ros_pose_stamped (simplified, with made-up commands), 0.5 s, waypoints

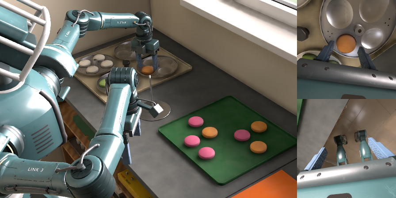R 353 0 994, 0 0 -100, 0 -100 0, 110. L 228 754 800, 1 1 -100, 95 -32 1, 64. Base. Camera 668 -983 1824, -21 81 -55, 98 19 -9
right_pose: {position: {x: 0.3527, y: -0.0003, z: 0.9940}, orientation: {x: -1.000, y: 0.000, z: 0.000, w: 0.000}}
right_gripper: {position: 0.1100}
left_pose: {position: {x: 0.2278, y: 0.7538, z: 0.8000}, orientation: {x: 0.812, y: 0.584, z: 0.007, w: 0.001}}
left_gripper: {position: 0.0641}
base: {forward: 0.0000, left: 0.0000, turn_left: 0.000}

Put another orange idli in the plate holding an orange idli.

right_pose: {position: {x: 0.3526, y: -0.0005, z: 0.9941}, orientation: {x: -1.000, y: 0.000, z: 0.000, w: 0.000}}
left_pose: {position: {x: 0.2867, y: 0.6751, z: 0.8291}, orientation: {x: 0.847, y: 0.532, z: 0.006, w: 0.002}}
base: {forward: 0.0000, left: 0.0001, turn_left: 0.000}
